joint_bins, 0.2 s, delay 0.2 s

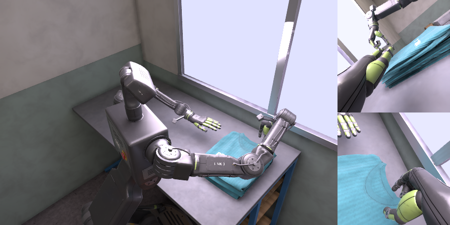R joints 73 28 -51 56 86 -85 -33, 598 -176 148, -22 2 -98, 53 84 -10, 24, tips 15 20 124, 15 74 125, 7 43 75, -10 40 66, -22 39 60. L joints 72 54 -108 99 21 24 44, 459 90 48, 22 -58 -78, -26 74 -62, 30, tips 55 -104 75, 27 -143 97, 4 -154 102, -18 -144 98, -39 -121 88. Torso joints 380. Base. Camera -224 -801 1061, 36 72 -60, 87 -50 -7

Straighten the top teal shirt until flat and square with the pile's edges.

128 128 128 128 128 128 128 64 128 128 128 128 128 128 128 128 128 128 128 128 128 128 128 117 134 135 132 131 140 118 79 128 128 128 128 128 128 128 128 128 128 128 128 127 126 125 128 128 128 128
